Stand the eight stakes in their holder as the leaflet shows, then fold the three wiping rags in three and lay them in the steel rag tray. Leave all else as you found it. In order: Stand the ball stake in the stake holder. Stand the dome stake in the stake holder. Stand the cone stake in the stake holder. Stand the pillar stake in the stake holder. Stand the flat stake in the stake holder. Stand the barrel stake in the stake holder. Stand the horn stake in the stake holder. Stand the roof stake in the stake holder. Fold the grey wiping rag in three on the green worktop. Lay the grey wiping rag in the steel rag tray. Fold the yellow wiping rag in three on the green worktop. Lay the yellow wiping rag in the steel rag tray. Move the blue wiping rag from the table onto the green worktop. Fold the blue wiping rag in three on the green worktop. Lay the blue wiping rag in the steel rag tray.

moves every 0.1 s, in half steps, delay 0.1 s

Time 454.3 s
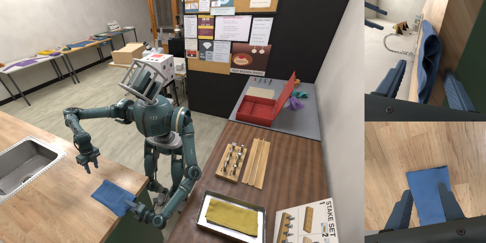C537 R358698404492599485545517587040e315646472 L409733371411505546504600498054e501710403

L500500500500500500460
L500500500500500500464
hold
hold
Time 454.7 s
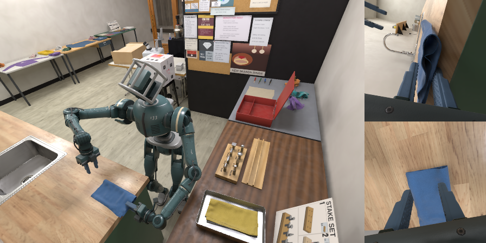C537 R358698404492599485545517587040e315646472 L409733371411505546505600498014e501710403

hold
hold
hold
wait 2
L499494502500500498500
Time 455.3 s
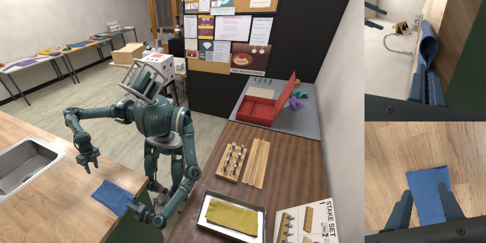C537 R358698404492599485545517587040e315646472 L409733371411505546505600498003e501710403

L500488502499500496500
L500482502497500495500
L500482500496500491500
L500482500495500489500
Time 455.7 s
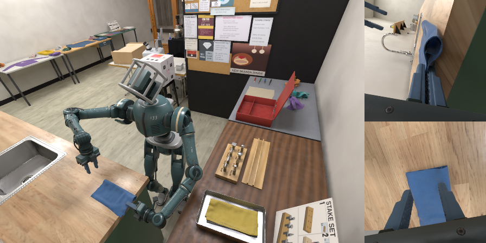C537 R358698404492599485545517587040e315646472 L409731371412508546507600496003e503709403

L502480500493500489500e519476487
L500478500493500487500
L500476502492500485500
L499474502492500485500
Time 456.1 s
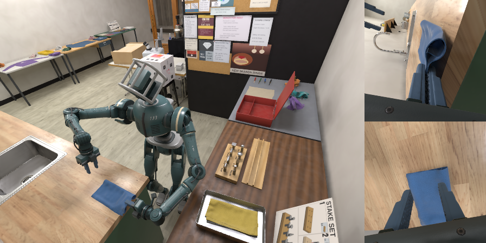C537 R358698404492599485545517587040e315646472 L409726371413518545516598491003e507704400

L500472502492500483500
L499470502489500480500
L499466502488500478500
L499462502488502478500
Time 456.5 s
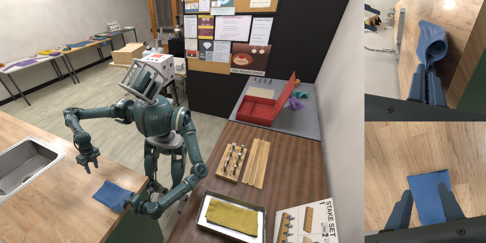C537 R358698404492599485545517587040e315646472 L408719371417535543531594484003e511695396

L500462502488500478500
L501460504488500476500
L501458504486500475500
L501458504486500475500
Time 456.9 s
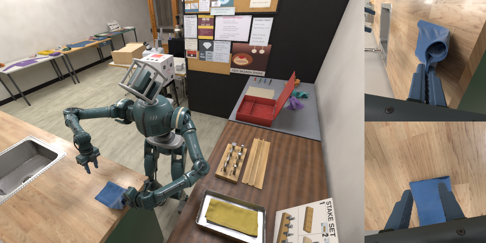C537 R358698404492599485545517587040e315646472 L408711372424551540545586477003e511688393

L499458504488500474500e487440482
L499458504488502474500
L501456504486502475500
L501456506486500477500
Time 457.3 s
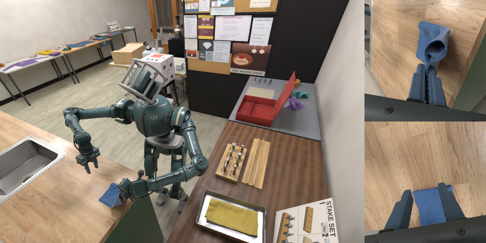C537 R358698404492599485545517587040e315646472 L408702372436569534561573469003e509675389

L501456504486500477500
L501456504486500475500
L503454503488500474500
L507454504488500474500
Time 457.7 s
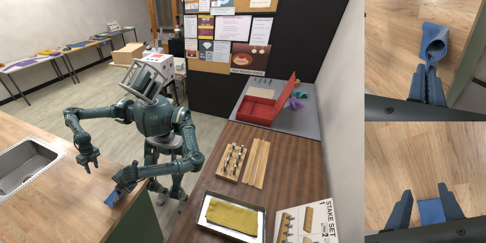C537 R358698404492599485545517587040e315646472 L408692373450583526573556462003e503664387

L513454503486500475500
L519452502486500475500
L521450501486500475500e477442508
L523450501488500474500e480442511
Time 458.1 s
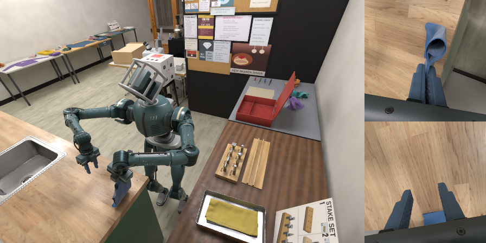C537 R358698404492599485545517587040e315646472 L412680374469594516583534457003e496649388

L523450503488500476500
L527454502488500478500
L535462500489500480500
L551478498492498483500
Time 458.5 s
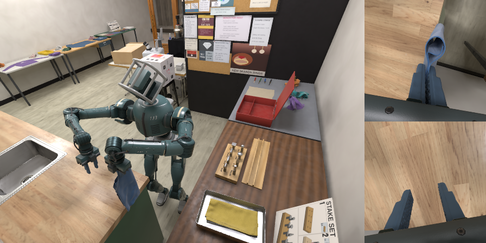C537 R358698404492599485545517587040e315646472 L417669375487599507588515455003e493639390

L565492498495496489500
L573500497497496495500e564486511
L575502496499496494500e568480516
L574502498499494494500
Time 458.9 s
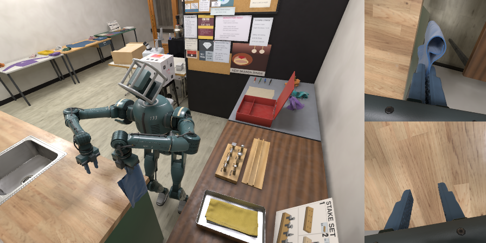C537 R358698404492599485545517587040e315646472 L430667374493600503590507456003e502637392

L573502497499494494500
L575504496499496494500e562496520
L575502496499496494500e561490524
L574500498499494494500e557500523
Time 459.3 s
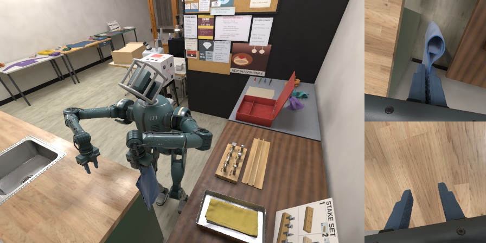C537 R358698404492599485545517587040e315646472 L447668374497600501592503460003e516636395

L573502497499494494500e555510522
L573504497497496495500e553508524
L573502497497496495500e553498530
L575502494499496494500e549500531
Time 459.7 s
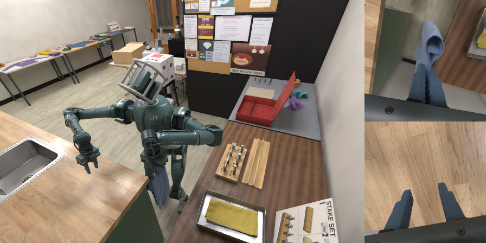C537 R358698404492599485545517587040e315646472 L465668373501600499593498464003e532637403

L574502492499498494500
L572504491499500494500
L569504489499500494500
L567502490497500495500
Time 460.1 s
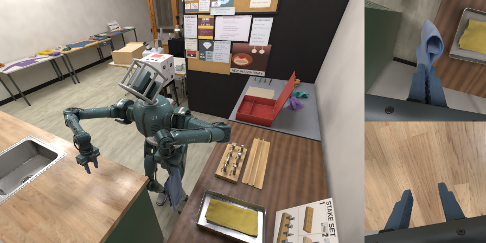C537 R358698404492599485545517587040e315646472 L482669372505600498593495465003e541641409

L566502490
L560502492499500496500
L556504493499500494500
L551504492e525504525
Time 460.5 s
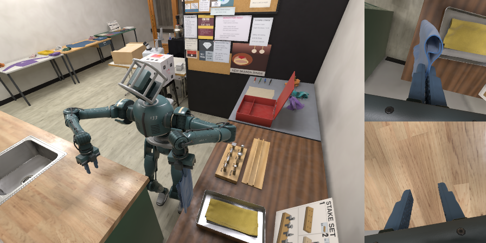C537 R358698404492599485545517587040e315646472 L494669371507600497593492465003e546644413

L548502493499500496500e523498525
L546500493e518498522
L542502494499500496500e517504520
L536502495e514504517
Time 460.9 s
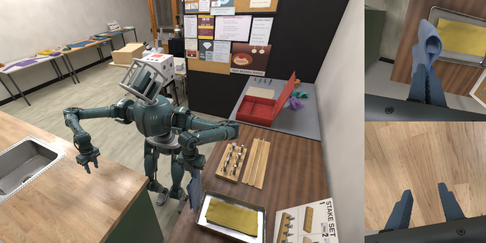C537 R358698404492599485545517587040e315646472 L505670369510599497593489465003e551645418

L532502494e512502516
L530502495498498499500e509502512
L526502496497498497500e509504510
L522500497e506500509
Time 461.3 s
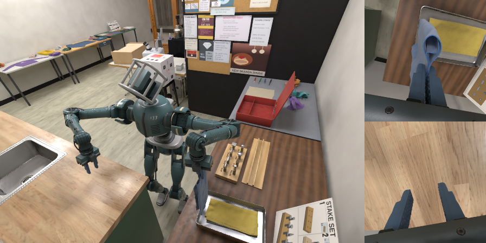C537 R358698404492599485545517587040e315646472 L513671368511599496593488466003e554646421

L518500498e503500505
L514500499e503500505
L510500500
L506500499
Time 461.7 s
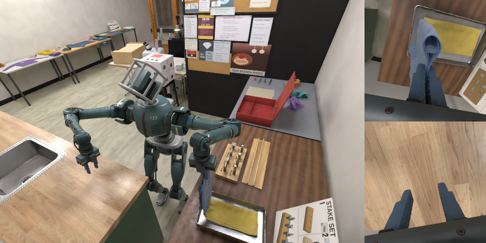C537 R358698404492599485545517587040e315646472 L517671368513599495593487466003e555646423

hold
hold
hold
hold
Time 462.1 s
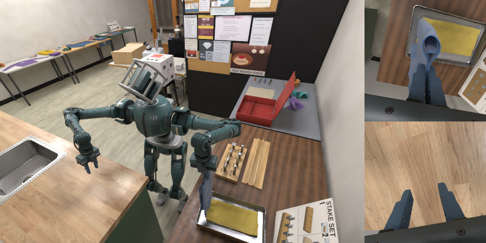C537 R358698404492599485545517587040e315646472 L518671368513599495593487466003e555646423

hold
hold
hold
hold
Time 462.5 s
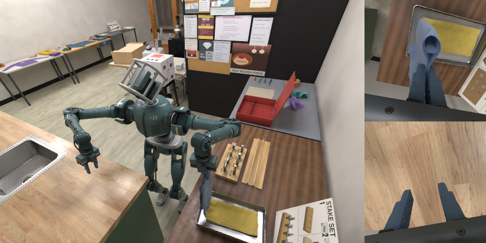C537 R358698404492599485545517587040e315646472 L518671368513599495593487466003e555646423

hold
hold
hold
hold
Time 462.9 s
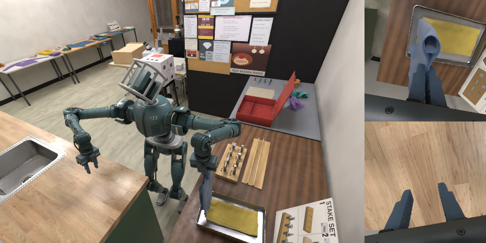C537 R358698404492599485545517587040e315646472 L518671368513599495593487466003e555646423

hold
hold
L502504501
L504512501
L507518502
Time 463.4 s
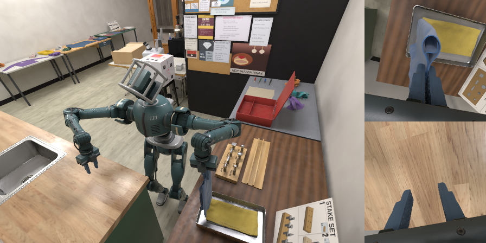C537 R358698404492599485545517587040e315646472 L518671368513599495593487466003e556646424

L507522502
L509526502500500502500
L511530503
L516534500500500502500
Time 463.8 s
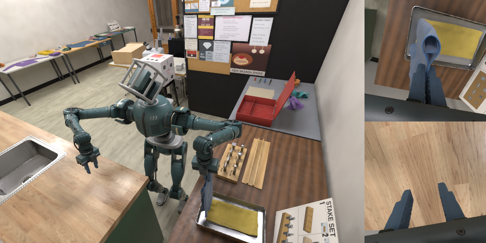C537 R358698404492599485545517587040e315646472 L520677368512599495593487466003e557649425

L522536497500500502500
L525538494501500504500
L530538489
L534538486500500502500
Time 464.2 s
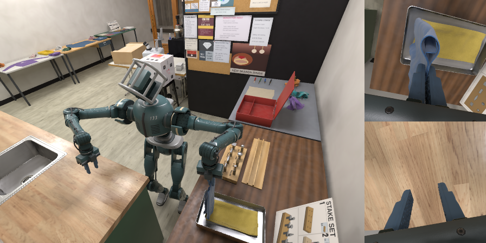C537 R358698404492599485545517587040e315646472 L525685368510599496593490466003e560655428

L535538485500500502500
L535536485500500502500
L535536485500500502500
L535536485
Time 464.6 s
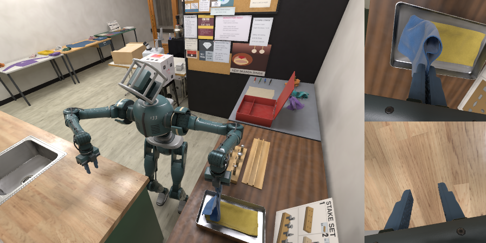C537 R358698404492599485545517587040e315646472 L533693364508600497594492466003e561659430

L537536485500500502500
L535536483
L535536483500500502500
L535536485500500502500
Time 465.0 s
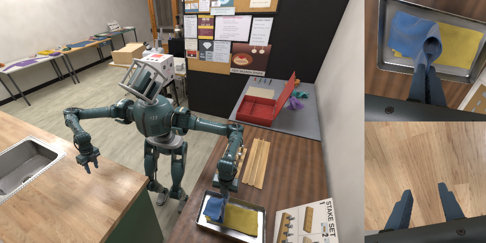C537 R358698404492599485545517587040e315646472 L542703361506600498594494465003e562661432

L536538487500500502500
L535538485500500502500
L535538485500500502500
L535536485500500502500
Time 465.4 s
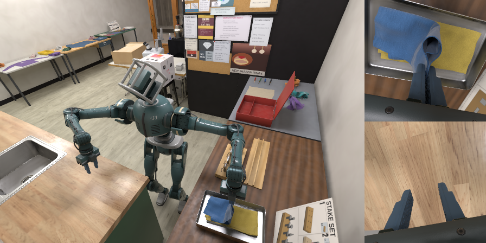C537 R358698404492599485545517587040e315646472 L549710358504600499594496465003e562662432

L535536485500500502500
L535536485500500502500
L535536485500498502500
L535536485501498504500
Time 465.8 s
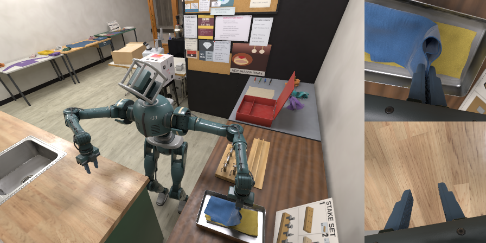C537 R358698404492599485545517587040e315646472 L557718355502600500594498465003e562662431

L535536485
L537536485
L537534485500500502500
L534532486
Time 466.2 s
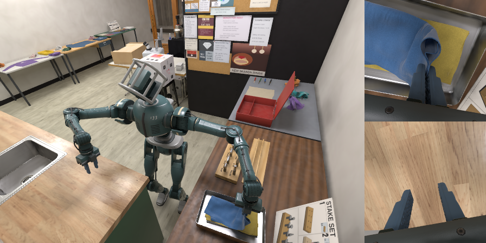C537 R358698404492599485545517587040e315646472 L566727352500600501594501465003e559660425

L530530489
L528528489500500502500
L524524490
L520522491
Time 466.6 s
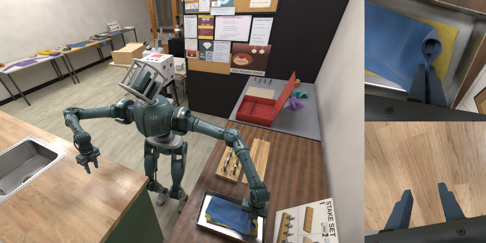C537 R358698404492599485545517587040e315646472 L572733350498600501594502465003e556661421

L519518493500500502500
L515514494
L513512495
L509510496
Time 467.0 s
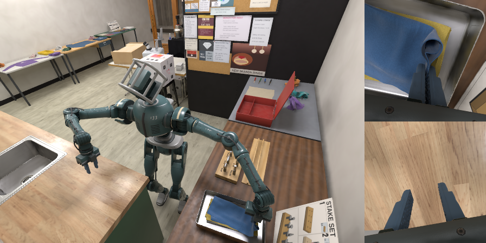C537 R358698404492599485545517587040e315646472 L576737348497600501594503465003e552662416

L505506497
L504502499
hold
hold
hold
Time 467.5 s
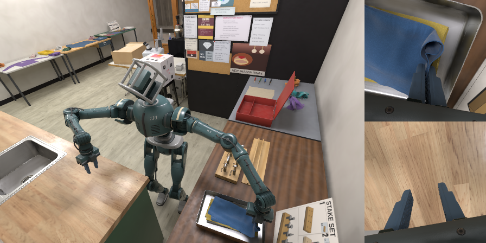C537 R358698404492599485545517587040e315646472 L577738348497600501594503465003e551663414

hold
L502502501
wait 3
L502498500500500500525
L504498499
